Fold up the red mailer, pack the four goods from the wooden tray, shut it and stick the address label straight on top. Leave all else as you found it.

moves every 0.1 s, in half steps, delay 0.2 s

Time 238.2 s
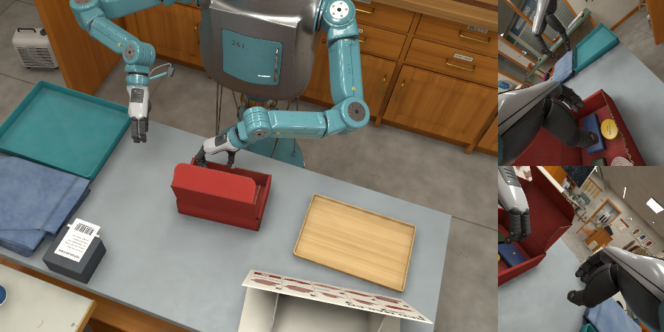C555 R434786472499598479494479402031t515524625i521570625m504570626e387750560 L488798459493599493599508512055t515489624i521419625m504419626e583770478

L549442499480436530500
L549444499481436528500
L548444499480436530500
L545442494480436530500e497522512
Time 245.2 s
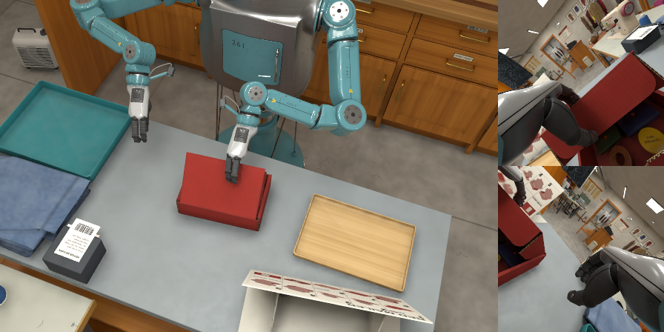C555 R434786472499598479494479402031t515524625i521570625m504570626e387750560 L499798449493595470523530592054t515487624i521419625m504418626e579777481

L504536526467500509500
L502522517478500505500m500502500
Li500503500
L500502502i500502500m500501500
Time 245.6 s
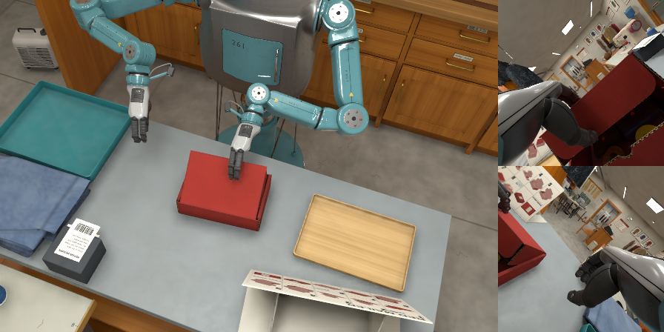C555 R434786472499598479494479402031t515524625i521570625m504570626e387750560 L500804454489586450521551583054t515488624i521418626m504418625e583784486

Lt500494500i500504500m500502500
L500504502t500493500
L501514506496500501500
L501524513491502502500t500494499i500505499m500503499
L499528514t500495499i500504499
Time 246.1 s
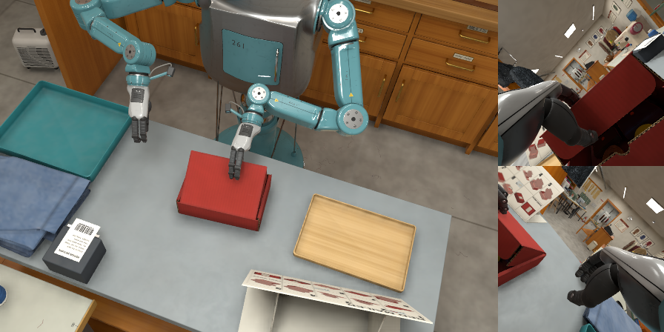C555 R434786472498598479494479402031t515524625i521570625m504570626e387750560 L500804454488585449520552583053t515486625i521418626m504418625e583785487

L493526511502500500500t500498500i500503500m500502500
L490518506515500497500t500499500i500502500m500501500
L493512503526500494500t500499500i500501500
L496506501532500493500m500501500
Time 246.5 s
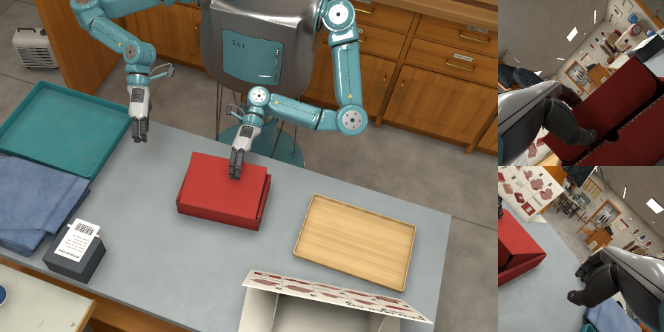C555 R434786472498598479494479402031t515524625i521570625m504570626e387750560 L500809456488585448520553582053t515486624i521419625m504418625e583788489

L498506501535500492500i500502500
L500508502535500492500i500501500
L500508500532500493500t500499500
L500508498532500493500t500502500
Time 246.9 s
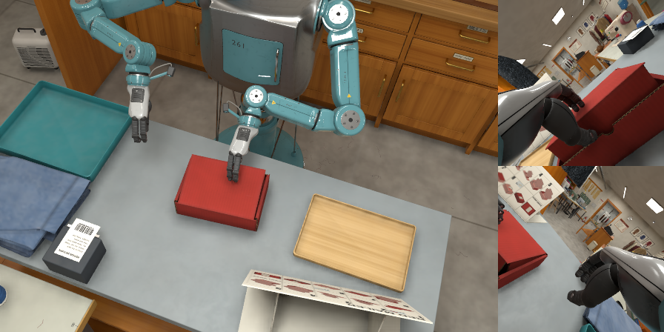C555 R434786472498598479494479402031t515524625i521570625m504570626e387750560 L499811458494596472523529593052t515485624i521420625m504418625e580786487

L500510498535500492500m501502500e486486489
L499512498535500492500m501503500e486484489
L497510495530500493500
L499508498519500496500
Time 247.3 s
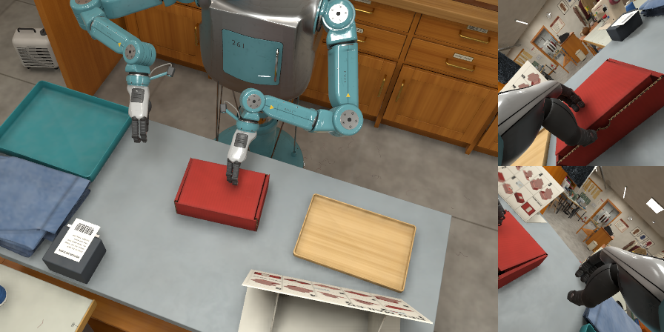C555 R434786472498598479494479402031t515524625i521570625m504570626e387750560 L499813458499600493524507597053t515486624i521420625m504418625e577783485

hold
Lm500501500
hold
L500500500
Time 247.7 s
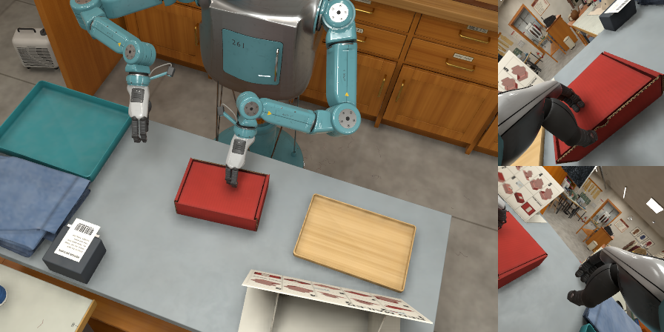C555 R434786472498598479494479402031t515524625i521570625m504570626e387750560 L499814458501600504524495597052t515487624i521420625m505420625e576783484

L502468500
L509434496500504502500i501500501
L541428483492524506500m500499500
L580444468483544510500
L607460458478556513500i500500499
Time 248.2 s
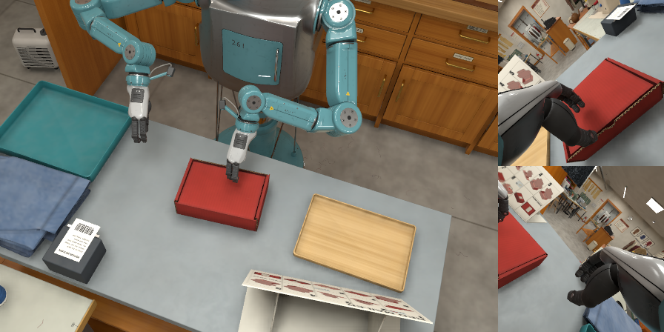C555 R434786472499598479494479402031t515524625i521570625m504570626e387750561 L502803457500600502531498595052t515487624i522419626m505421625e580779482

L618468454476564515500e682452556
L620472453475566517500e674434574
L613474455475562517500e638424576
L573482468483538512500e579446550
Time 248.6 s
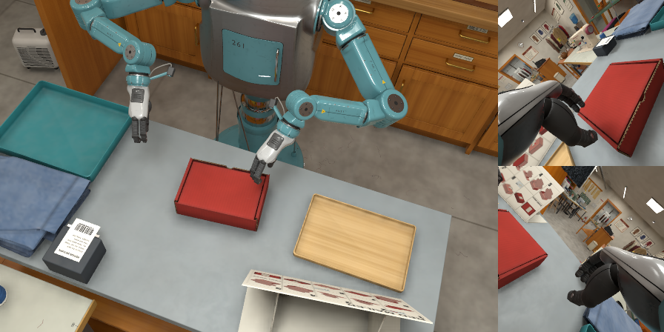C555 R434786472499598479494479402031t515524625i521570625m504570626e387750560 L526796446487598489569517571052t515487624i522419625m505420625e616769492

L528492484
hold
hold
hold
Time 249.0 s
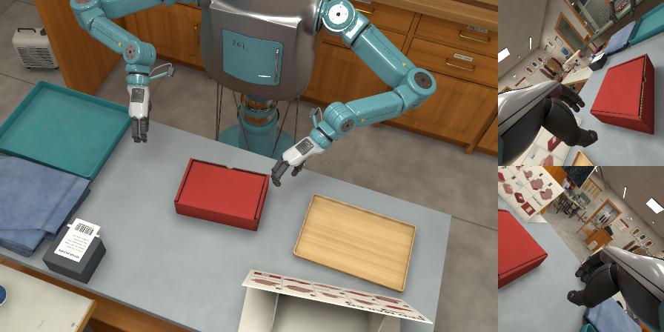C555 R434786472499598479494479402031t515524625i521570625m504570626e387750560 L534793442479596484578526557052t515487624i522419625m505420625e626762498

hold
L500500500
L500498502
L501498502
hold
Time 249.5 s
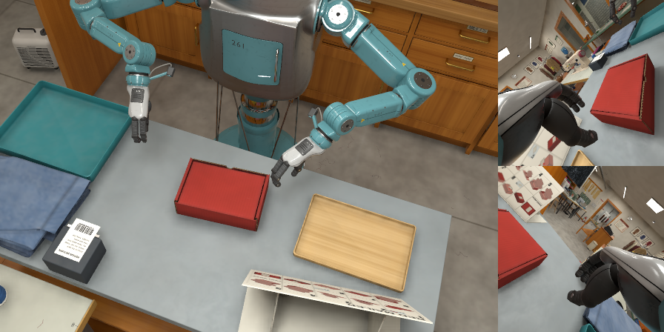C555 R434786472498598479494479402031t515524625i521570625m504570626e387750560 L535793442479597484578526557052t515487624i522419625m505420625e626762498

hold
hold
R473506457496506499500
R447512411492512500500
R435514392489516502500
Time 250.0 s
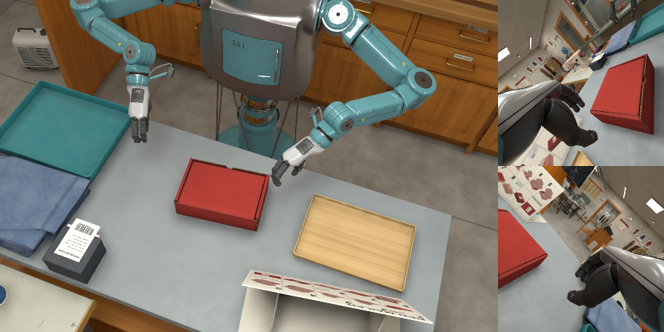C555 R433786471498598479493479403031t515524625i521570625m504570626e388751559 L535793442479597484578526557052t515487624i522419625m505420625e626762498

R435514392487516503500e526510451
R437514394487516503500 L500500500
R435512394487516503500
R435516392487516503500
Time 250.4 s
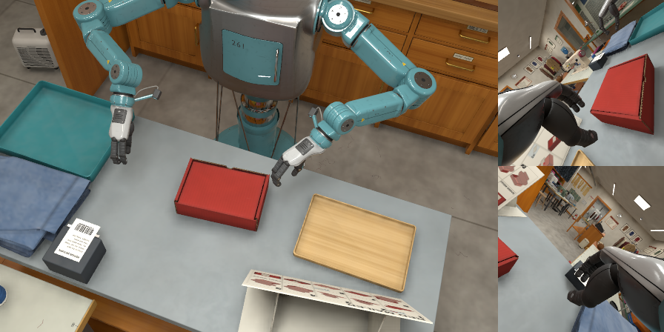C555 R419788448495596472483472406031t515524625i521570625m504570626e393754549 L535793442479597484578526557052t515487624i522419625m505420625e626762498

R437514393487516503500
R441512402487516503500
R446512409489514504500e568496430
R460510433491510502500
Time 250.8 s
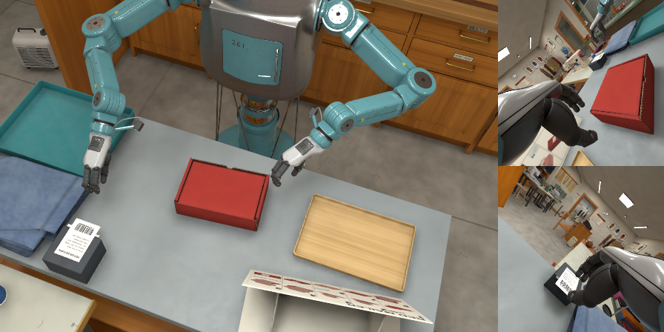C555 R405791426489593466473464411031t515524625i521570625m504570626e404756534 L535793442479597484578526557052t515487624i522419625m505420625e626762498

R481502467
hold
hold
hold
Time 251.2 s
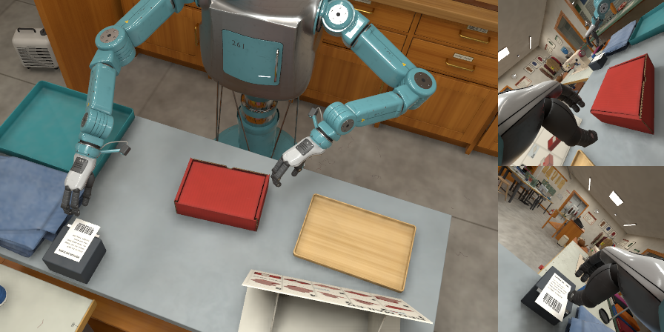C555 R397793415487592462468460414031t515524625i521570625m504570626e412755527 L535793442479597484578526557052t515487624i522419625m505420625e626762498

R506530518484502506500
R512558538468502513500
R516570547460500513500e471594569
R514568536460498511500e499598557
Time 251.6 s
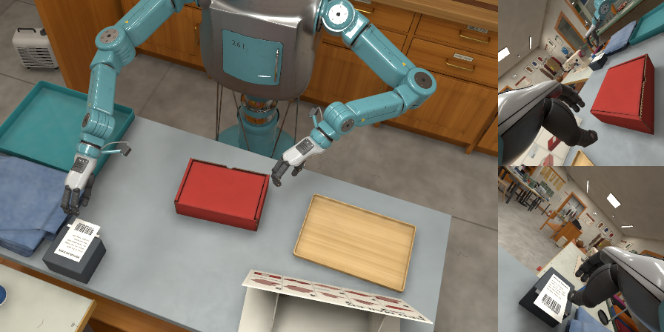C555 R398797417483588456469453418031t515524625i521570625m504570626e407763533 L535793442479597484578526557052t515487624i522419625m505420625e626762498

R513572522464498512500e527598541
R504568507473500510500e543580518
R497556493482500506500
R492534480491500502500
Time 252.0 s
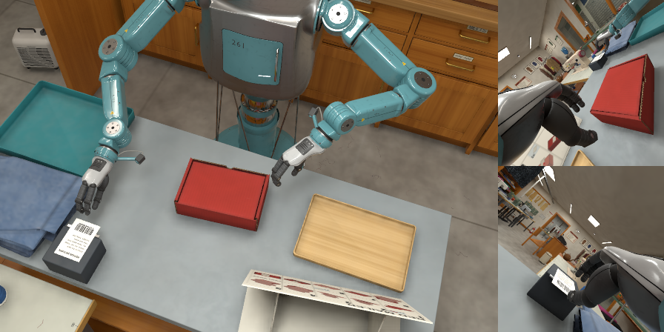C555 R401811423476572435475430433031t515524625i521570625m504570626e411781542 L535793442479597484578526557052t515487624i522419625m505420625e626762498

R491516469
R490502465
R491502469
R494502482
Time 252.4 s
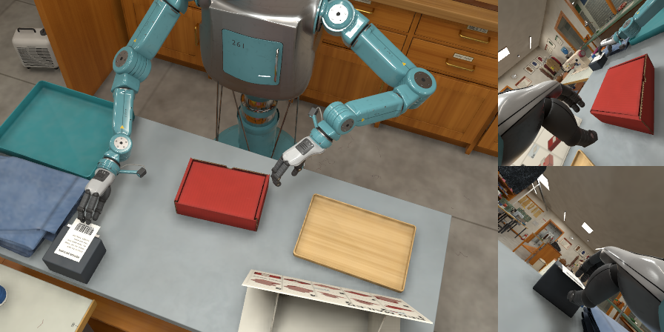C555 R398817417474567431476426437031t515524625i521570625m504570626e420783535 L535793442479597484578526557052t515487624i522419625m505420625e626762498

R497500493
hold
hold
Rt500505500i500497500m500496500
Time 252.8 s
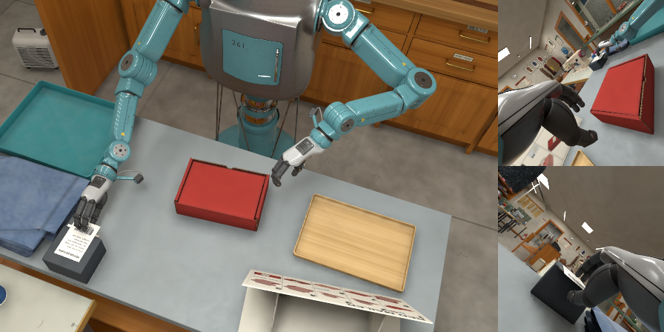C555 R397817414474567431476426437031t515524625i521570625m504570626e423781531 L535793442479597484578526557052t515487624i522419625m505420625e626762498

Rt500506500i500495500m500494500
Rt500506500
Rt500505500i500495500m500494500
Rt500505500i500495500m500494500
Rt500505500i500495500m500494500
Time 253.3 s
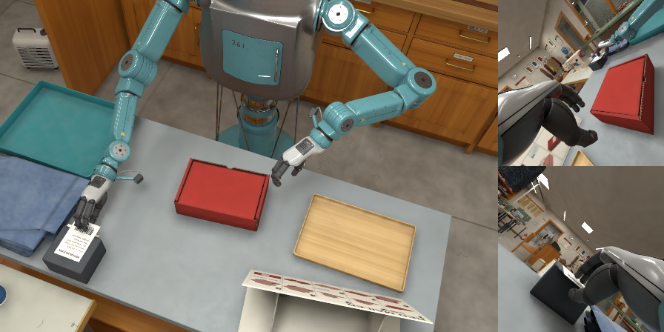C555 R397817414474567431476426437020t515530625i521565625m504564626e423781531 L535793442479597484578526557052t515487624i522419625m505420625e626762498

Rt500505500i500495500m500494500
Rt500505500i500495500m500499499
Rt500505500i500495500
Rt500501500i500495500
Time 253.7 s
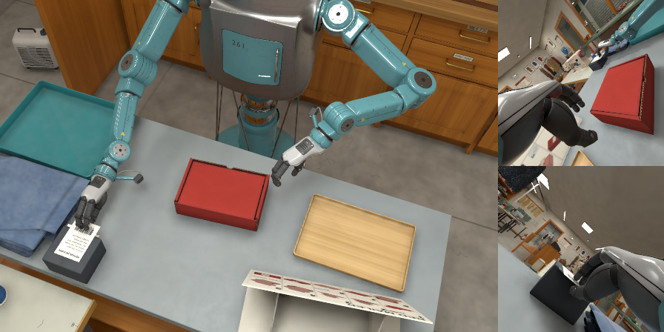C555 R397816414474567430476426437009t515535625i521559625m504559627e423781531 L535793442479597484578526557052t515487624i522419625m505420625e626762498

R500502500t500507498i500496499m500495499
Rt502518493i499489495m500492498
Rt503527488i498483492m500490496
Rt503528487i498483492m501489495
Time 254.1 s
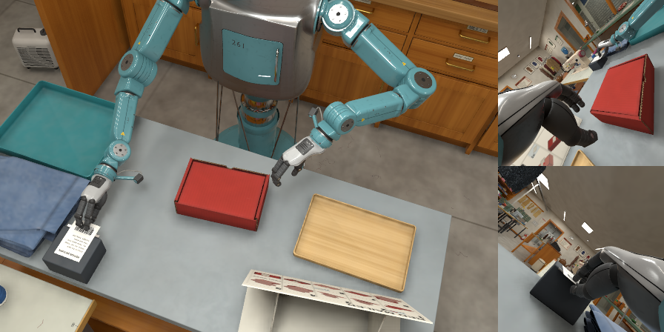C555 R397816414474567430476426437006t515537625i521557626m504559625e423781531 L535793442479597484578526557052t515487624i522419625m505420625e626762498

Rt503522489i499482491m501487494
Rt504520491i501481491
hold
hold
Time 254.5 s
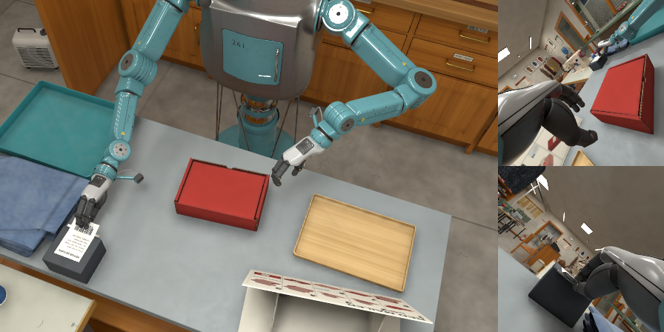C555 R398815414474566430477425438000t514544622i518556625m504558625e423781531 L535793442479597484578526557052t515487624i522419625m505420625e626762498

hold
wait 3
R499502504
R500490508
R500476510
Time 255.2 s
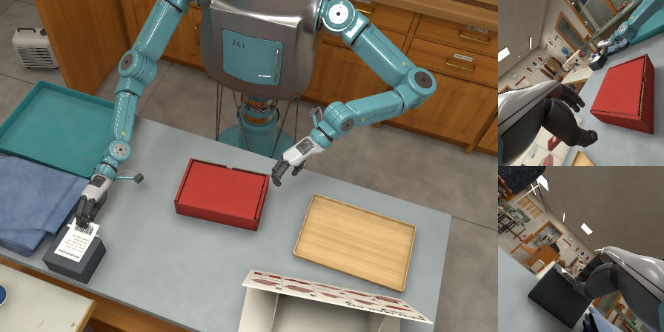C555 R398815414474566430477425438000t514544623i517555624m504557625e422781532 L535793442479597484578526557052t515487624i522419625m505420625e626762498

R501464513
R502458509500500500500
R503456505t502520490m500493496
R501450504
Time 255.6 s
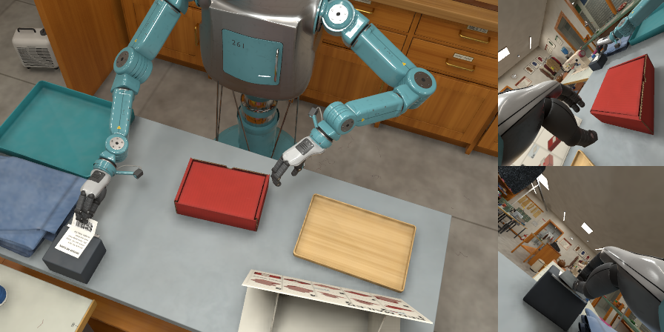C555 R398809416474567430476426437000t515544623i517553624m504553624e416781536 L535793442479597484578526557052t515487624i522419625m505420625e626762498

R503444507
R503438507
R503440505
R501462502t501520491i503483492m501494497
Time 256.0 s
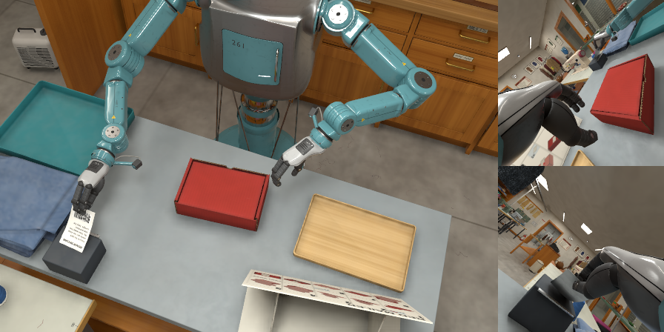C555 R398798417474567430476426437000t515544623i517553624m504553623e410776538 L535793442479597484578526557052t515487624i522419625m505420625e626762498

R500488502
hold
Rt500520491i501485493
R508500502 L495500497504502501500t500497500i500503500m500503500
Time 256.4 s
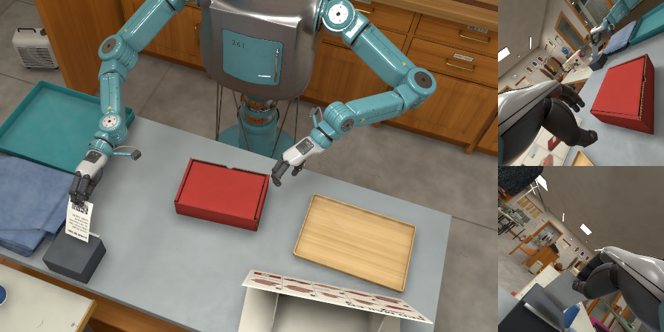C555 R399792418474567431476426437000t516543623i519553624m505553624e408774539 L535793442479597484578526557052t515487624i522419625m505420625e626762498

R544498513500498500500e496504507 L464500479518506504500t500495500i500505500m500505500
R582500526500496500500t499520490i498488494e497512512 L431500461533510508500
R601502532498496500500e504520511 L414500455543512510500t500495500i500505500m500505500
R605502533498496500500e511522507 L418500458541512510500t500496500i500504500m500505500
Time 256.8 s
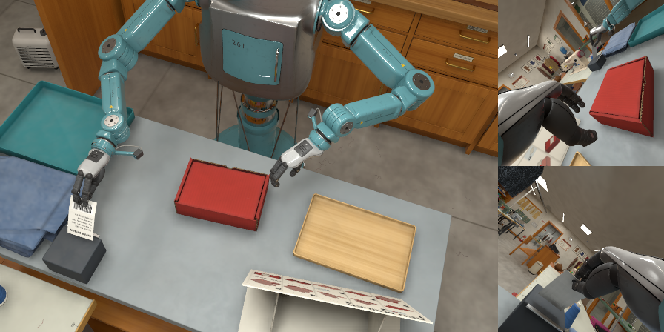C555 R405791420475567430477426437000t516543623i523552624m505554624e407775540 L529793439477597494579523557046t515484624i522423625m505423625e618765491

R605498533500496502500m500492495e516522502 L448500475525508506500t500496500i500504500m500505500
R607498536500496502500e521522497 L481500491t500496500i500504500m500505500
R607498536498496500500e526524494 Lt500496500i500504500m500505500
R605498533498496500500e531524489 Lt500496500m500505500
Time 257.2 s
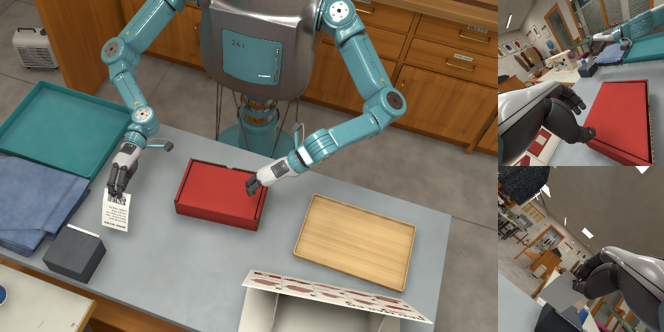C555 R430791427477566429480425437000t515543623i522553624m504554624e410780541 L515793434473594519582513555035t515479624i522428625m505430625e602766482

R603500533500496500500e536524486 Lt500496500i500503500m499505500
R605500533500496500500e541524485 Lt500496500i500503500m499505500
R605498533500496502500e547522482 Lt500496500i500503500m500505500
R605500533500496500500e552522481 Lt500495500i500503500m500505500
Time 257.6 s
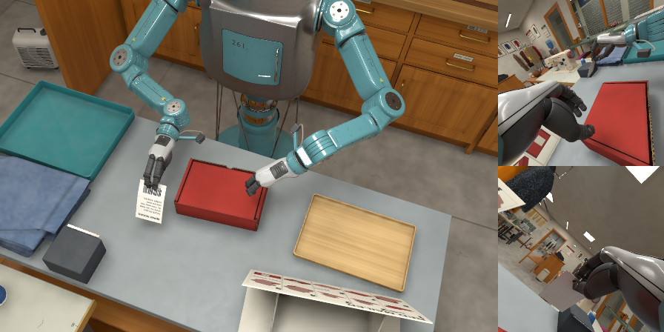C555 R451791433479566428481424437000t515543623i522553624m504554624e418785538 L515793434473594519582513555027t515475624i521431625m504435625e602766482

R605500533500496500500t501519491e558522483 Lt500495500i500503500m500505500
R605498533498496500500e561520484 Lt500495500i500503500m500505500
R605498533498496500500e563516484 Lt500496500i500503500m500505500
R597500531500496502500 Lt500495500i500503500m500505500
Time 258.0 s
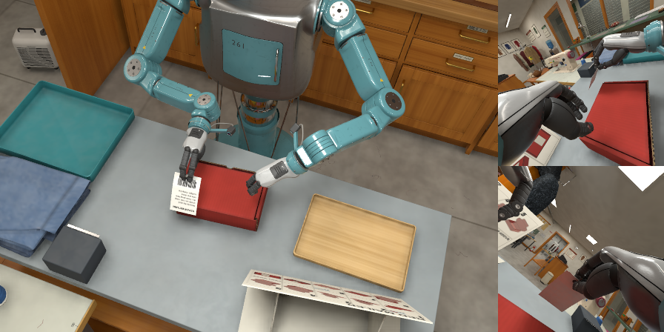C555 R473791440481565427483424437000t515543623i522553624m504554624e430790534 L515793434473594518582513555017t515470624i521435625m504441625e602766482

R561500521 Lt500495500i500503500m500505500
R521500507500498500500 Lt500495500i500504501m500505500
Lt499495500
Lt499495500i500505500
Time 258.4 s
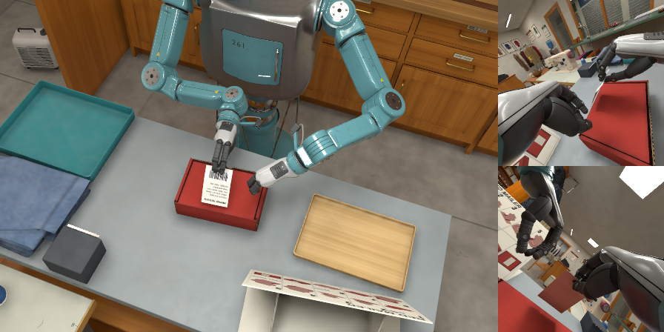C555 R490790445482564426485423438000t515543623i522553624m504554624e439792532 L516793434473594518582513555006t516464625i521439625m504447625e602766483

R501502502 Lt500495500i500507500
R505510512 Lt500496500i500507500
R508522520500502500500 Li500506500
R506524516 Lt501493498i499505498m500502499
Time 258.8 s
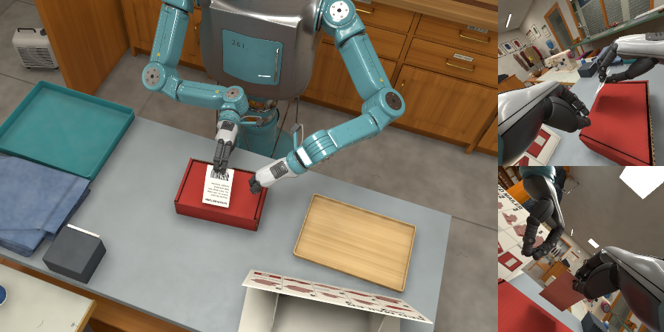C555 R490791445482564426485423437000t515543623i522553624m504554624e439792533 L515793434473594518582513555000t515459625i522444626m504449625e602766483

R506522510 Lt501487495i499508496m500504498
R504522509 Lt502483493i499510495m501505497
R503524515 Lt503475489i498515493m501508496
R502524519 Lt504473486i498518491m501509495
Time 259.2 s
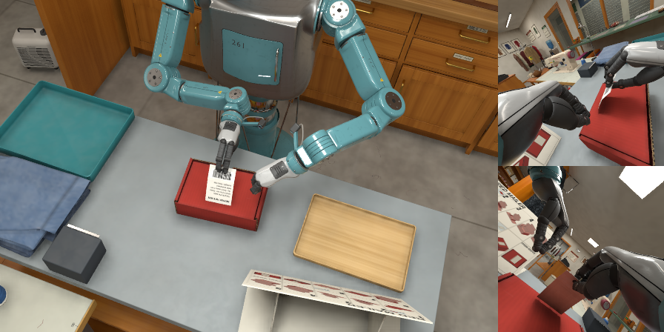C555 R492796448482564426484423438000t515543623i522553624m504554624e440795535 L515793434473594518582513555000t515456624i521448625m504450625e602766483

R504524519e498508510 Lt504474487
R504524519 Lt504476488i501518492m500507496
R504526519 Li500517492
R504528519 Lt504478489i498516492m501507496
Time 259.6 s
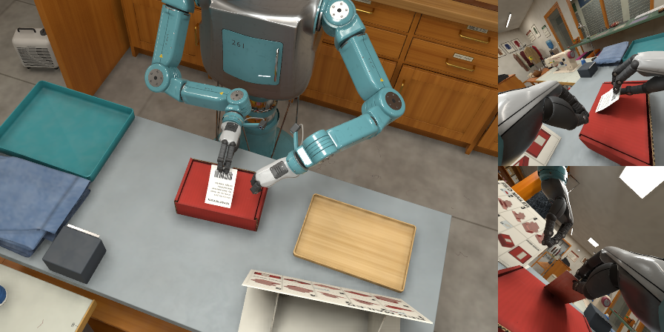C555 R492801452482564426485423438000t515543623i522553624m504554624e440797538 L515793434473594518582513555000t514454623i520448625m504451625e602766483

R504530517 Lt504481491i497514494m502506497
R503530513 Lt504480491i497514494
R503530513 Lt503481490i495511494m501507496
R502530511 Li498513493
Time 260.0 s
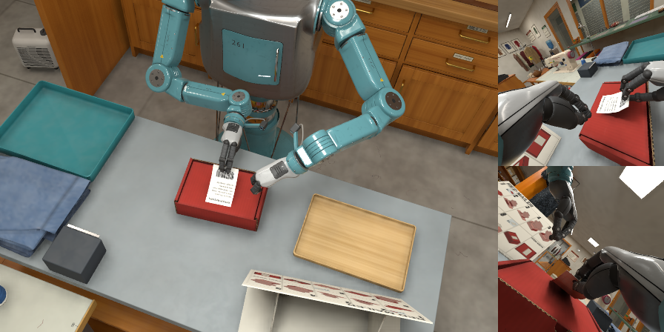C555 R493807456482564426484423438000t515543623i522553624m504554624e440800541 L515793434473594518582513555000t515449622i523452624m504451625e602766483

R502530509 Lt505482490
R501520504e500502502 Lt505480489i499514493m500510495
R501506502
hold
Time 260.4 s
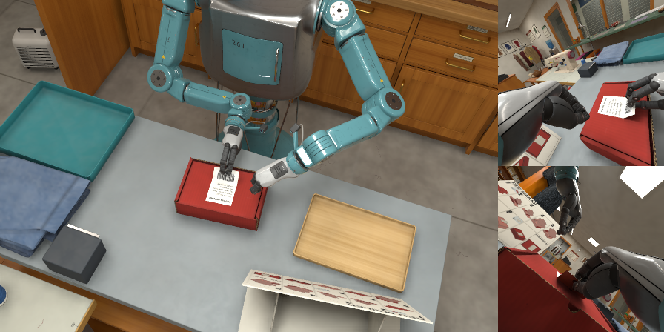C555 R494813458482564426485423438000t515543623i522553624m504554623e441802543 L515793434473594518582513555000t512450622i519452624m504449625e602766483

Lt505482491i498511494m503508496
Lt504485493i497509496m503506497
Rt502519491i498487494 Lt505485492i498510495m502507496
L493504503t505482491i500513494m502510495
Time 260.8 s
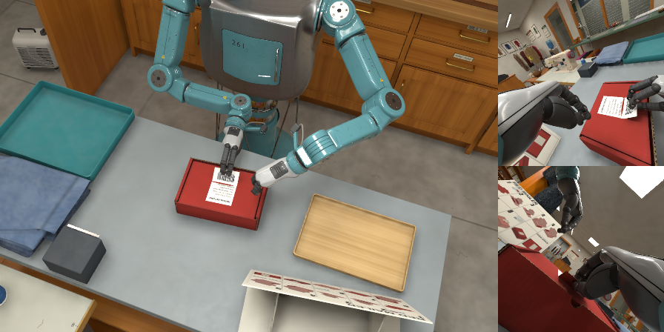C555 R494813458482564426484423438000t515543623i522553624m504554623e440801543 L515793434473594518582513555000t513447621i520452623m503450625e602766482

L456516510t505484492i499512494m502509495
L413532520
L394540524
L400546523t504484491
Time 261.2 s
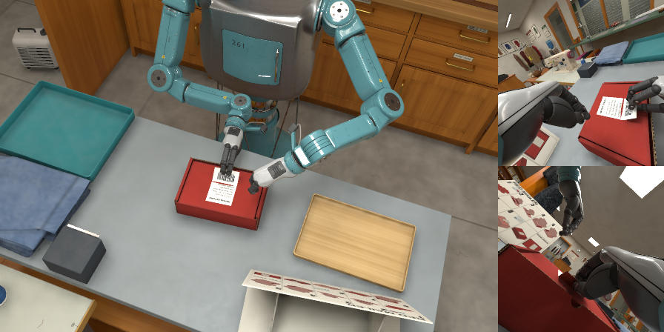C555 R494813458482564426485423438000t515543623i521553624m504553623e440801543 L509795436473594519582513555000t514446621i521452624m505449625e597769481

L432556517
L467564509
L491554502m500510495
L498538500i497512493
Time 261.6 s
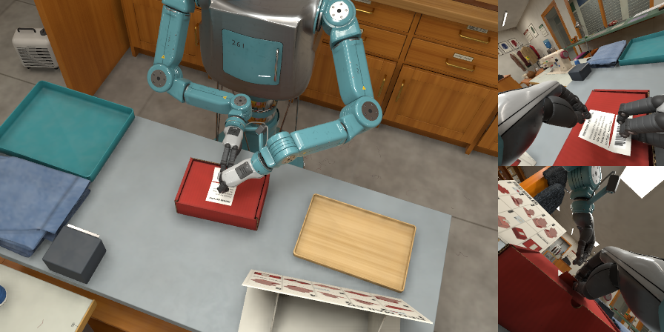C555 R494813458482564426485423438000t515543623i521553624m504553623e441801543 L492806440473594519582513555000t515446621i522452624m505449625e586775481

L500530500
L500526500t504486492i497511494m501509495
Lt504484491i497512494
L504524501
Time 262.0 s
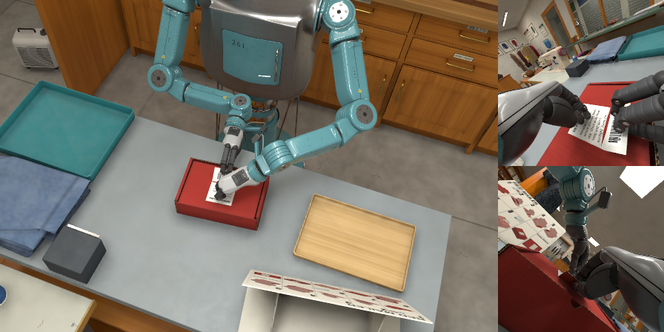C555 R494813458482564426485423438000t515543623i521553624m504553623e441801543 L491813440472594518582514555000t515446620i523453623m504451624e585777482

Li496511494
Li498513493
Rt499500500i500502499m500507500
Rt500499500i499507500 Li497512494
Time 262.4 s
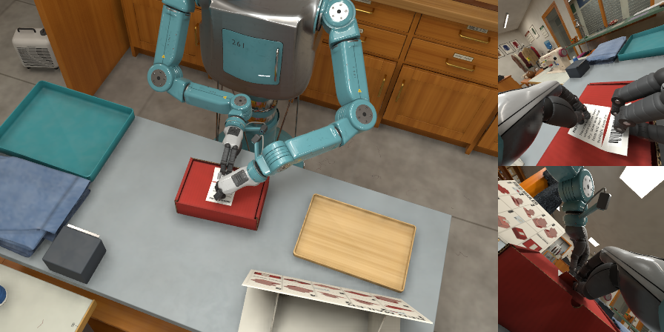C555 R494813458482564426485423438000t515543623i521553624m504553623e441801543 L490813440472594517582515555000t515445620i522452623m505452623e585777482

Rt501500500i498507500m501507499 Li499513494
Rt500501500i497507500m501507499
Rt500501500i500507500m500508500
Ri501507500m499509501 Li498513493
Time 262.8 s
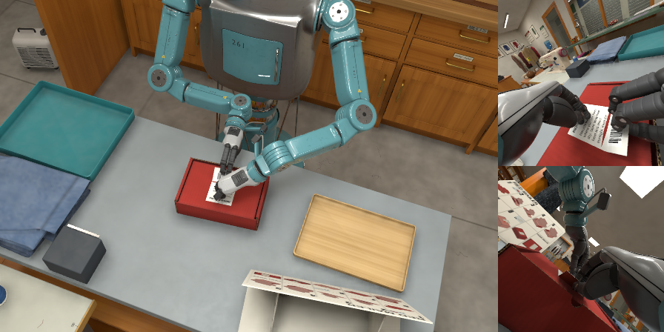C555 R494813458482564426484423438002t515543623i520559624m505560623e441801543 L490813440472594517582515555000t515445620i522452624m505452622e585777482

Ri502508500
hold
Ri501503500 Li497511494
hold
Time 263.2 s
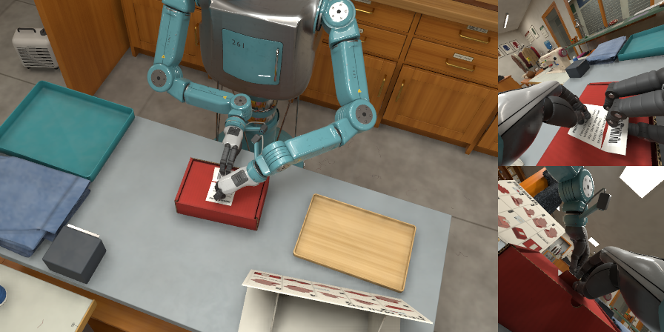C555 R494813458482564426484423438010t515544623i520568623m504570623e441801543 L490813440472594517582515555000t515444620i523453623m505452622e585777482

hold
R504500511 Li499513494
R507500524t500499500 Lm500505500
R509498533
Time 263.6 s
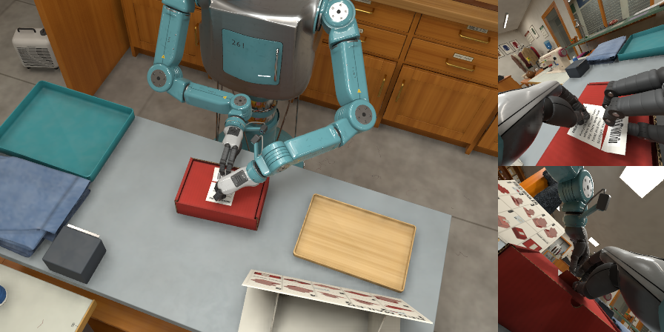C555 R494813458482564426484423438012t515543623i521570623m504570623e440802543 L490814440472594517582514555000t513443619i520452623m505455619e585777482

R508498537 Lm500502502
R508498537 L504516499
R508498535 Lt506486492
R506498526
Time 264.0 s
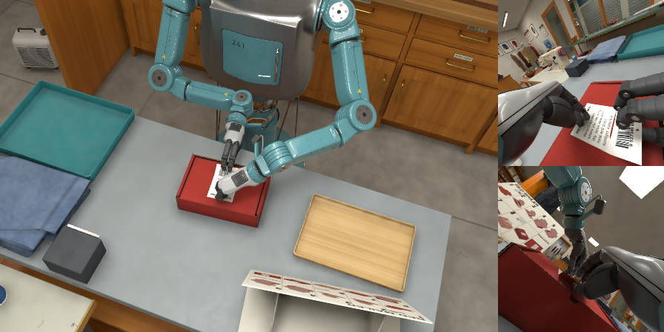C555 R495814464482564426485423438014t516541624i521570623m504570623e440804546 L490814441472594518582514555000t512444619i520453623m504457619e585777482

Re498500500
hold
hold
L504526499
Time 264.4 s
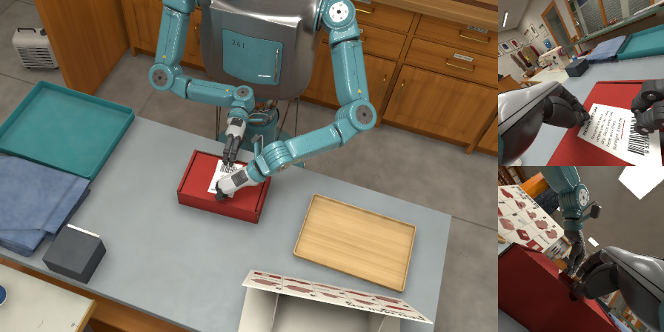C555 R496813468482564426485423438014t516541624i521570623m504570623e440804547 L490814441472594518582514555000t512444619i520453623m504457619e585777482

L504534499
R503500507 L504534499
R504502511
R502502509i500501501m500501501
